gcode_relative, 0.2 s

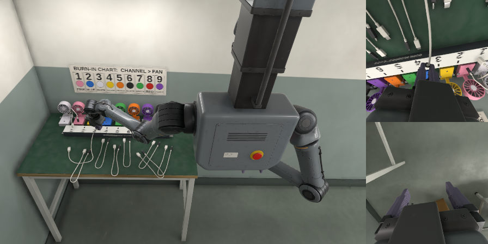R 219 -235 26, 0 0 -100, 0 -100 0, 94. L 502 659 97, 33 1 -94, 36 92 14, 11. Base. Camera -706 292 1133, 77 -9 -63, -6 -100 7

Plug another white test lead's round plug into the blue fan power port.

T2 G91 G1 X13.7 Y-5.3 Z3.0 A2.4 B4.7 C-5.1 S0.0
